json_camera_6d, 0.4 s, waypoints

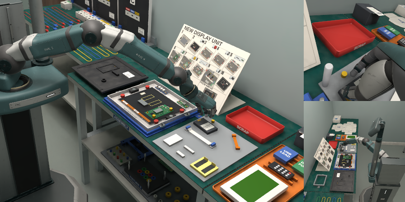R 229 55 1532, 11 62 77, 89 28 -36, 14, tips 15 26 125, 15 67 126, 6 43 74. Base. Camera 900, 4 -85 -53
{"arm": {"position": [0.229, 0.055, 1.532], "rotation": [0.441, -0.729, 0.524, 0.891, 0.284, -0.355], "gripper": 0.014, "thumb": [0.015, 0.026, 0.125], "index": [0.015, 0.067, 0.126], "middle": [0.006, 0.043, 0.074]}, "base": [0.000, 0.000, 0.000]}

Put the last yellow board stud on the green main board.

{"arm": {"position": [0.259, 0.070, 1.542], "rotation": [0.437, -0.736, 0.517, 0.891, 0.274, -0.363], "gripper": 0.014, "thumb": [0.015, 0.026, 0.125], "index": [0.015, 0.067, 0.126], "middle": [0.006, 0.043, 0.074]}, "base": [0.000, 0.000, 0.000]}
